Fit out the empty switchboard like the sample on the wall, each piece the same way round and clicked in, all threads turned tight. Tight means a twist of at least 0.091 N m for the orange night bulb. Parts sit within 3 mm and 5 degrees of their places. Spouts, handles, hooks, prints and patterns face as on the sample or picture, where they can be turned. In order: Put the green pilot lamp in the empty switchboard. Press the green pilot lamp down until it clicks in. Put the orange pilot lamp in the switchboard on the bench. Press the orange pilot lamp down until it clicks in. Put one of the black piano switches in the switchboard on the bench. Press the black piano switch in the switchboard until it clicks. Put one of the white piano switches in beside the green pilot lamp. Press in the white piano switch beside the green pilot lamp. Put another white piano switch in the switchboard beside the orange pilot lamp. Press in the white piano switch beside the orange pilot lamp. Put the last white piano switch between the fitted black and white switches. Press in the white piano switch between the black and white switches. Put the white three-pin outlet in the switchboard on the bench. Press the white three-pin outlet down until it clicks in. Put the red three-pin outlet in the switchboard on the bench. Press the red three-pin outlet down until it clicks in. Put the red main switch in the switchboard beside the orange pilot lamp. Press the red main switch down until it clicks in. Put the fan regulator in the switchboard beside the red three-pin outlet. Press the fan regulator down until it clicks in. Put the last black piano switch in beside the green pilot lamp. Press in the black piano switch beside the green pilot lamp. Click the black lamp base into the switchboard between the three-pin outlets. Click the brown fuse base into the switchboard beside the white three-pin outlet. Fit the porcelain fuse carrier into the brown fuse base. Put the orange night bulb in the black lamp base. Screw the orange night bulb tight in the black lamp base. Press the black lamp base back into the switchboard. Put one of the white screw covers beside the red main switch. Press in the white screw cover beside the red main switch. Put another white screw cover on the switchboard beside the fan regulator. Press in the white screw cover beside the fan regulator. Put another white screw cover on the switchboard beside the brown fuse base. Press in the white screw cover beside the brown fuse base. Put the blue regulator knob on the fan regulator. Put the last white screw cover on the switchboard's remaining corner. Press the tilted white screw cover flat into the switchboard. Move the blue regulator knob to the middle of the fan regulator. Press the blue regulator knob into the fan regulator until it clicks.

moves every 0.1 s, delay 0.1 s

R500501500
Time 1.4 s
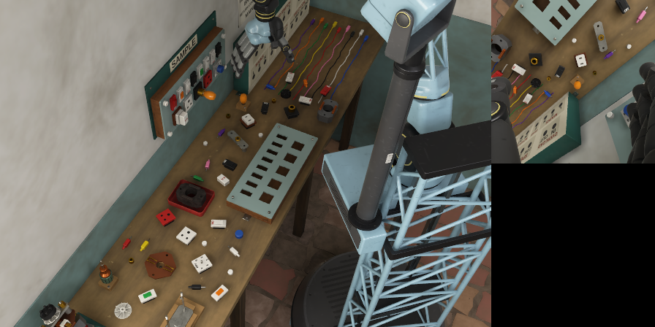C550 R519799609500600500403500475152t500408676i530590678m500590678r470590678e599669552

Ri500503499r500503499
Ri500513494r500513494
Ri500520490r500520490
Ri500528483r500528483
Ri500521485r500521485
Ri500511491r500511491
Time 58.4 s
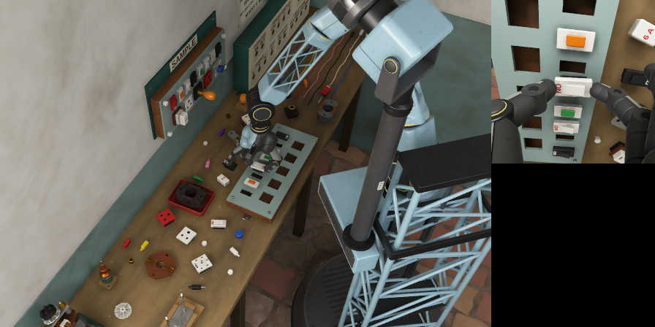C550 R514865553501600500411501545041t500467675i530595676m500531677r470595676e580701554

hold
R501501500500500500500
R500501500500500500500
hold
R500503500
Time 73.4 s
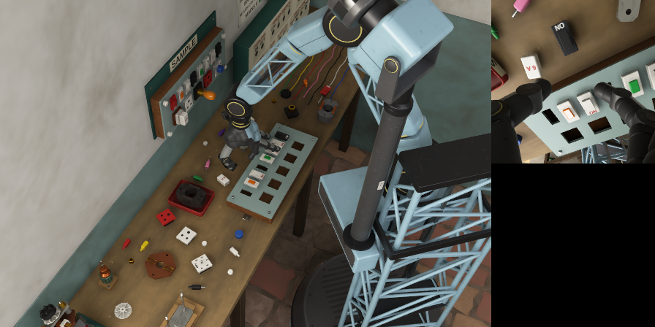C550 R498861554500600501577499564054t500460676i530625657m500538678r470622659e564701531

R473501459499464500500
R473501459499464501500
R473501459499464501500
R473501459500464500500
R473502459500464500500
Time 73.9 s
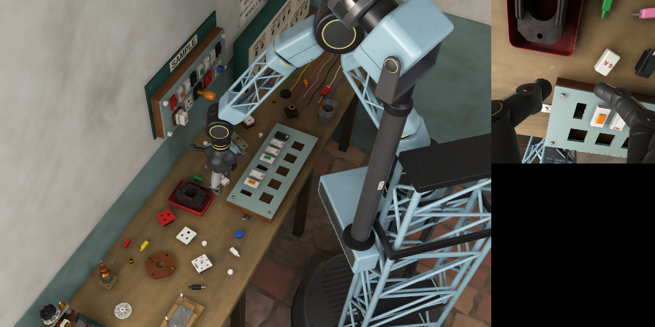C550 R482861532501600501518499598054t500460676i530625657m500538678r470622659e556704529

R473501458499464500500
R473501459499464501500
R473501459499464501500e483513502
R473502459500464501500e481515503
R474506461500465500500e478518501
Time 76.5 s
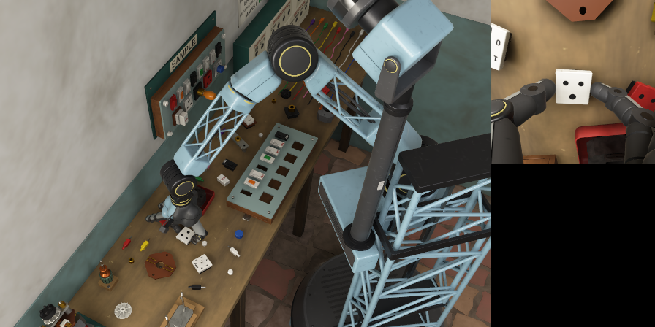C550 R457876496500600500419500558042t500466676i530625657m500532678r470624657e531726529

Rt500513496i500496504m500478493r500493506
Rt500522492i500492507m500465486
Rt500523492i500491507m500466486r500492506
R502496501t500524492i500492506m500465486r500492506
R503487502500499500500i500492506r500492506
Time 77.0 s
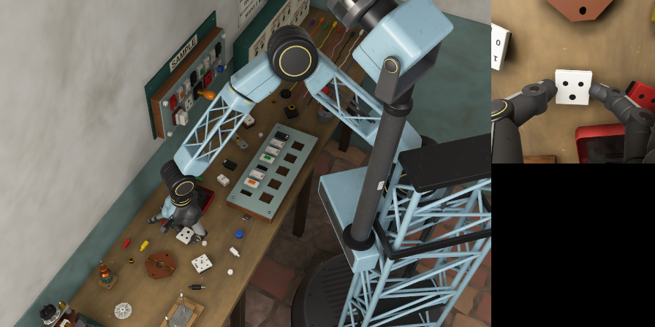C550 R457875496500600500419501558039t500468675i530614665m500529677r470615665e532725529

R511476507500493500500i500492505r500492505
R522466515500485500500i500492505r500492505
R534468523500477500500r500492505
R542480529500471500500i500493504r500492505e540475529
R546491532500468500500r500493504e538480531
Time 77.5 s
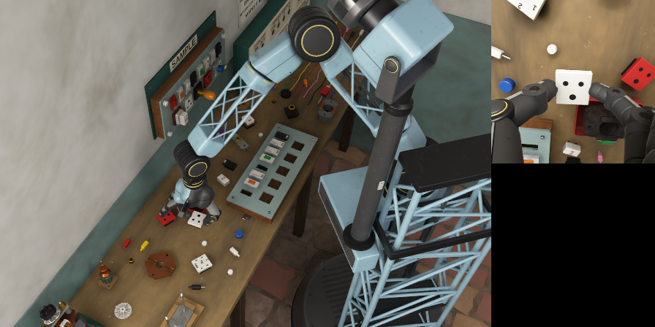C550 R471861505499600500404499529038t500468675i530605672m500530677r470603673e548713537

R547497533500467499500e536484529
R546500531500468499500i500496502e535487526
R544501530500470499500e534488524
R543501530500471499500r500498501e533489523
R542501529500471499500e534491521
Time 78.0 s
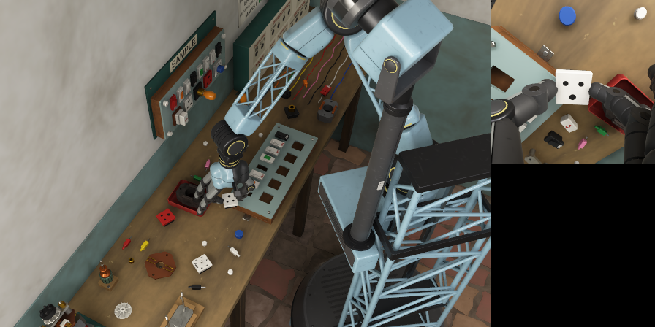C550 R496860521499600500405499469038t500468675i530598675m500530677r470598675e567705551

R540502528500472499500i500498501e534492518
R539501527501474499500e533489508
R539502526501474499500e531486499
R540507527500472499500e529490504
R541511529500472499500
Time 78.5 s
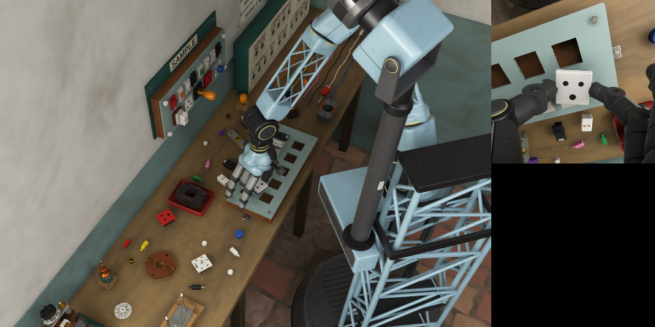C550 R518861536500600500433500426038t500468675i530597676m500530677r470597676e585700556

R533512523500478500500e520497510
R521511514500485500500e510499505
R510507506501492499500
hold
R501501500
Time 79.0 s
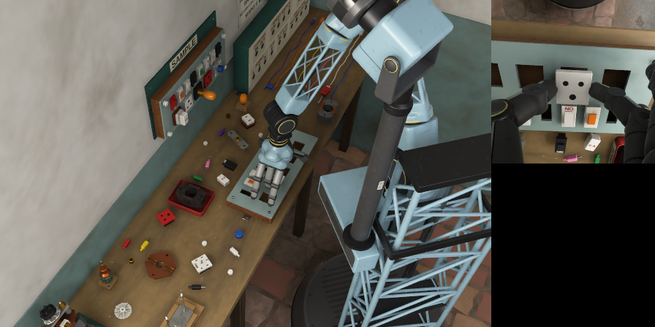C550 R529865543500600500454500411038t500468675i530597676m500530677r470597676e590700559

hold
hold
hold
R499504500500501500500
R498507500
R498510500
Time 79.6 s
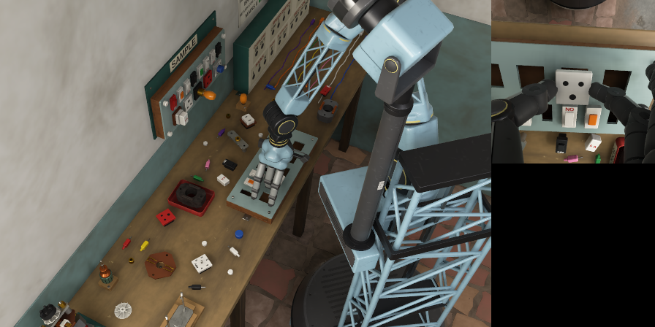C550 R529866543500600500453500412038t500468675i530597676m500530677r470597676e588700559

R500510500
R501507500
hold
hold
R500501500
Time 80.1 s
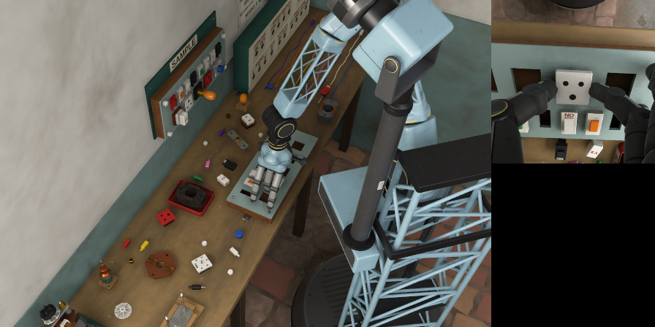C550 R528869543500600500453500412038t500468675i530597676m500530677r470597676e586702560

Rt500518495m500473491
Rt500506499m500490498
Rt500499500m500500501
Rm500501500
hold
Rt500499500m500500499
Rt500497500m500502499
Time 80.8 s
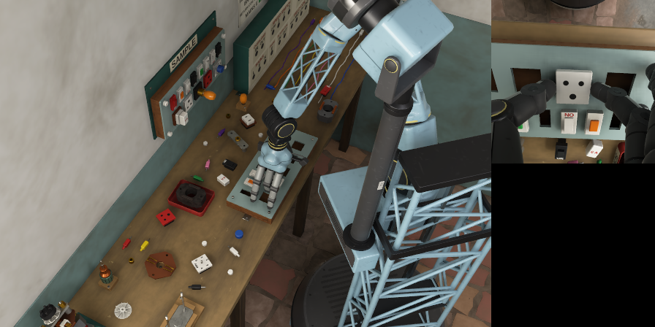C550 R528869543500600500453500412043t500466675i530597676m500532678r470597676e585702560

Rt500496499m500503499
hold
Rt500498500i500514492m500502500r500513492
R500500500i500517490r500517490
R501495502i500516490m500501501r500516490
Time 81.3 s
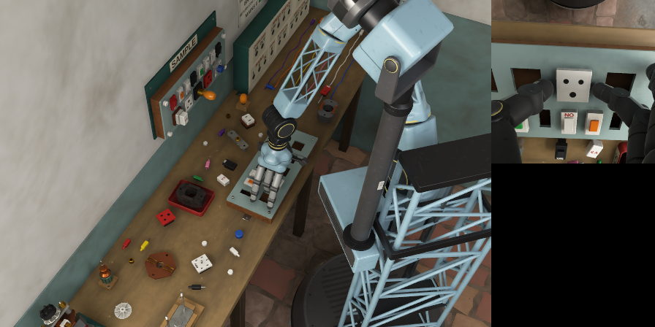C550 R528869543500600500453500412050t500462675i530604672m500535677r470603672e586701560

R503490505i500514490r500516489
R509492517t500500501i500512491r500511491
R513498527r500508493
R509508520i500504496r500504496
R503516507i500503497
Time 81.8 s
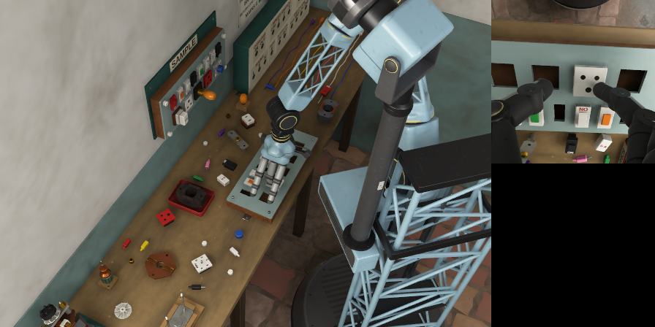C550 R532866551500600500453500412051t500462676i530622660m500536678r470623659e593700562

R500519500i500504496
R501523502m500502502
R501521503m500503505
Rm500504508
Rm500505510
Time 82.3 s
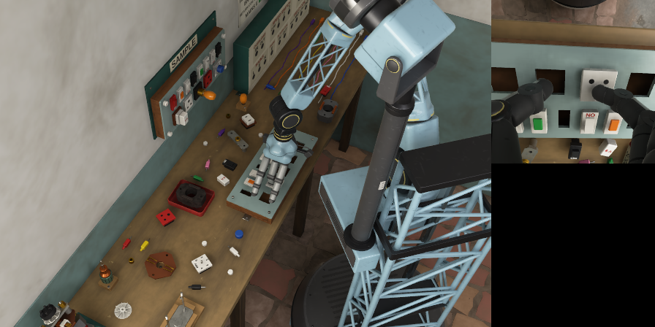C550 R532869550498600496454496411049t500462676i530621660m500534671r470624657e592702566

Rm500505511
R502515503t500498500i500503497m500507511r500501500
R502503503m500508511
R501490503m500509511
R499486500i500503497m500509507
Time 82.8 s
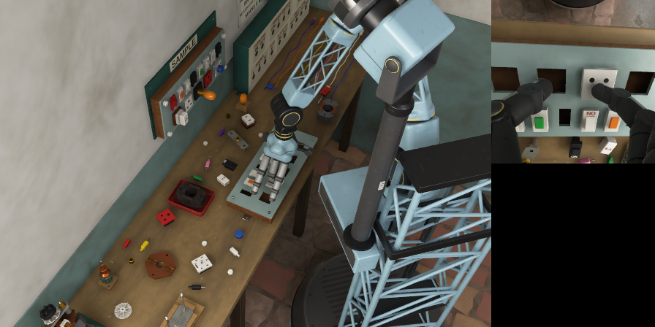C550 R533867551498600496453496412052t500461676i530620661m500536679r470625656e596701564

R495485496503498498500m500503501
R484487493502494499500i500503497m500496496
R472492489501490500500i500503497m500495495
R459497482501486500500i500503497e477512512
R451500479500482500500i500503497m500499498e468519517
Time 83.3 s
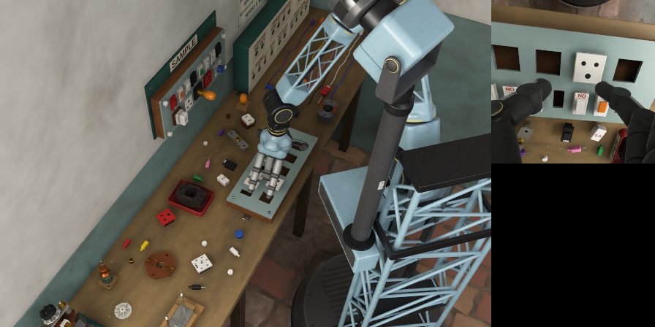C550 R524860548500600500463500407055t500460676i530618663m500538679r470625657e591701563

R446501477500481500500i500503497e463522516
R445501477500481500500
R446501476500481501500
R446501477500480501500
R446501476500480501500i500506495
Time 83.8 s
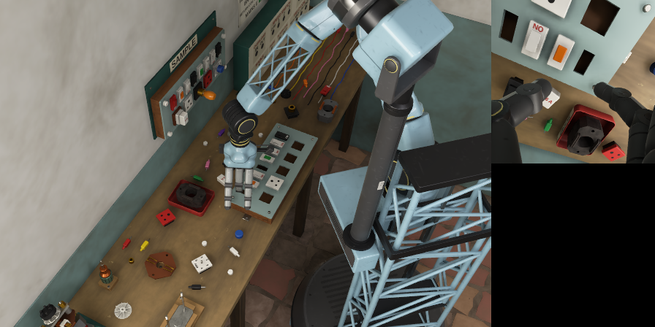C550 R494860536501600500499500400054t500460676i530616665m500537678r470625657e569715571

R446501477500481501500
R446501477500481501500
R446501477500480501500i500505496
R446503477500480501500i500505496e462533497
R447505477500481501500i500505496e462535494
